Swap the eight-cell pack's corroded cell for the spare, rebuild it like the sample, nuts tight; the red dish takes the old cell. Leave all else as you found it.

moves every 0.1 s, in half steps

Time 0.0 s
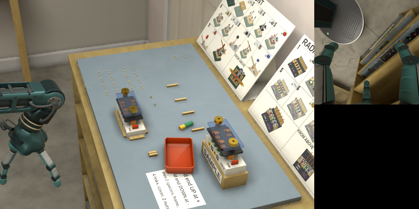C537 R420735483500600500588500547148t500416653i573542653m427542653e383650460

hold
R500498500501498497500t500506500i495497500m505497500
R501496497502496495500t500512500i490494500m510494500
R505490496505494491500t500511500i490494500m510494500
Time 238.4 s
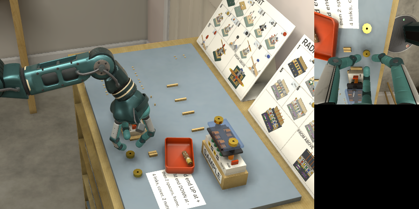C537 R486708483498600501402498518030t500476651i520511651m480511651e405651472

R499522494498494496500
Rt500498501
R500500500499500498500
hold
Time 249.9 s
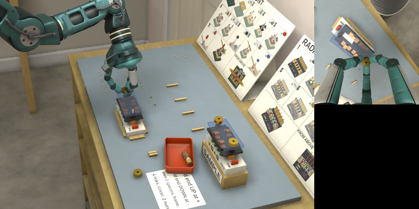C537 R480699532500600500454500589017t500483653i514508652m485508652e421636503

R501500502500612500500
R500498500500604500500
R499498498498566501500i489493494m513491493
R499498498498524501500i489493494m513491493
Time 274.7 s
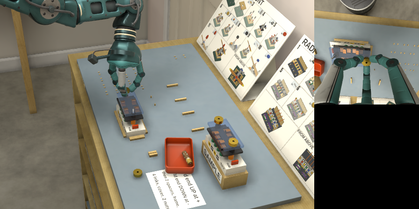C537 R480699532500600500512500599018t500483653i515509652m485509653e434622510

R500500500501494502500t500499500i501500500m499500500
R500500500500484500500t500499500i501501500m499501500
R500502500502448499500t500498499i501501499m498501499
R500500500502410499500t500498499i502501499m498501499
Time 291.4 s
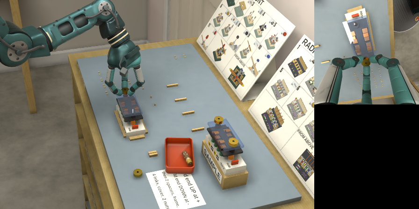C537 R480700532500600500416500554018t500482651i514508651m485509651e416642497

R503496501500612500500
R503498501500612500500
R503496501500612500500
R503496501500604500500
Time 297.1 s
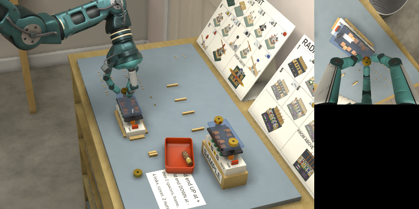C537 R480699532500600500440500580027t500478652i519511652m482511652e420637502

R499500498500388500500t500499500i502501500
R498500496500388500500i502501501m498501501
R499500498500388500500t500499500
R499500498502390499500
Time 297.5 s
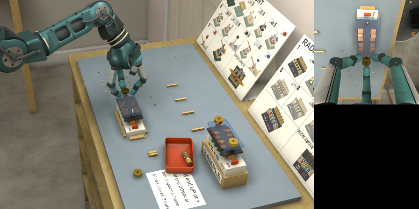C537 R480699532499600500400499509031t500477652i521512652m480512652e412645492

R499500498502394499500
R502500499501428497500
hold
hold
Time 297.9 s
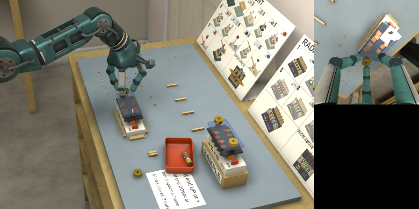C537 R480699531500600500409500458031t500476652i521512653m479512652e410648487

R498500501500500500500
hold
Rt500501500i498499500m501499500
Rt500507500i493496500m506496500
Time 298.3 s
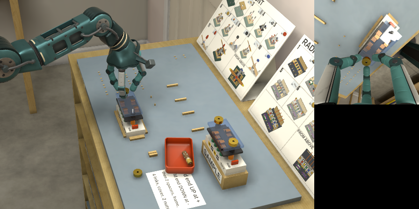C537 R480699532501600500409501458031t500476652i521512653m480512652e410648487

R500500500500502500500i495497500m505497500
R502500499500506500500t500504499i494497498m506497498
R500500500500512500500t500506497i491495495m509495495
R500500500499544503500t500509495i488493493m513493493
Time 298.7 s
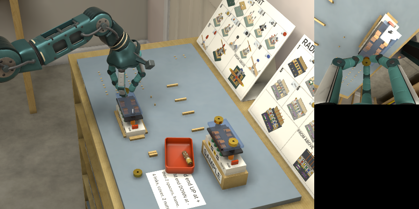C537 R480699532501600500408501462019t500481652i515509652m484509652e410648487

R500500500499584503500
R500498500500606500500t500507497i491495495m510494495
R501498502499612498500t500508497i490494495m511493494
R501498502499614498500
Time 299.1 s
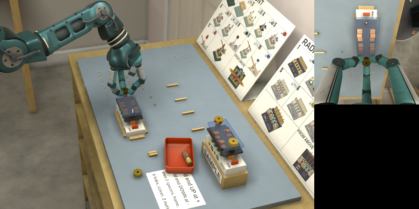C537 R480699532499600500405499531018t500482651i514508651m485509652e413644494

R503498501499612498500
R503498501500612500500t500508496
R503498503500612500500
R503498501500612500500
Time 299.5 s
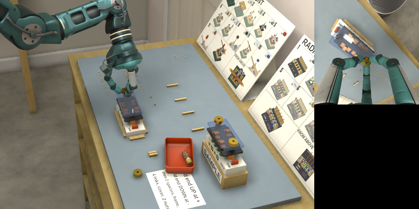C537 R480699532500600500459500591018t500482651i514508651m485509652e424634505

R503498501500610500500
R503498501500576500500
R502496499501532502500
R500498500501506502500t500506497i491495495m509494495
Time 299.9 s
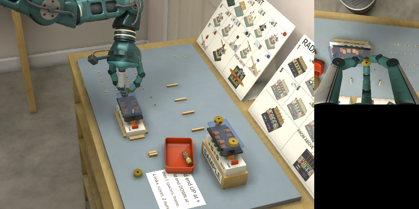C537 R481699532500600500513500599018t500482651i514508651m485509652e434622510

R500498500t500505498i493496496m508495496
Rt500504498i494496497m507495496
Rm507495496
Rt500505498
hold
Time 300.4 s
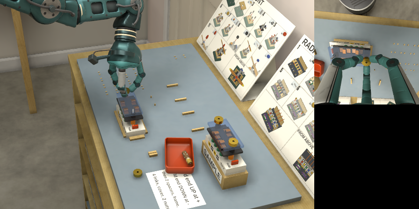C537 R480699532500600500513500599019t500481652i515508652m485509652e434621510

R503498501
hold
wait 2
Rt500503499i496498498m504497498
R500498500500498500500t500501500i499500500m501499500
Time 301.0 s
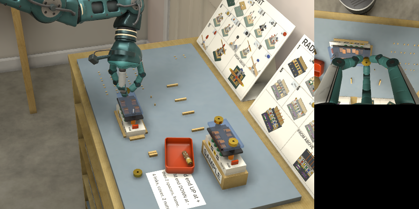C537 R481699532500600500513500599019t500481652i515509652m485509652e434621510

R500498500500494500500t500499500i501500500m499500500
R498498501500482500500t500498500i501501500m499501500
R498500501500446500500i501501499m498501499
R497502499500410500500t500498500i502501500m497502500
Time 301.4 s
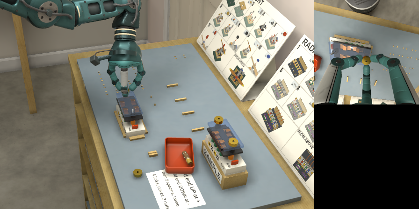C537 R481699532500600500494500600023t500479652i517510652m483510652e430626509

R497502499500392500500i502501500
R497500499500388500500
R498500496500388500500i502501500m499501500
R498500496500388500500t500499500m499501500
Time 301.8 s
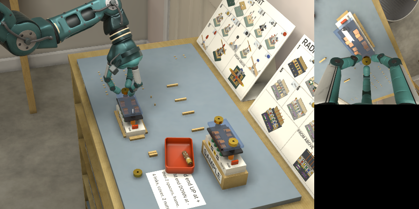C537 R480699532499600500423500564027t500478652i519511652m481511652e418640500

R499500498502388499500i502501500m498501500
R499500498502388499500t500499500
R499500498500390500500t500499500
R499500498499398498500
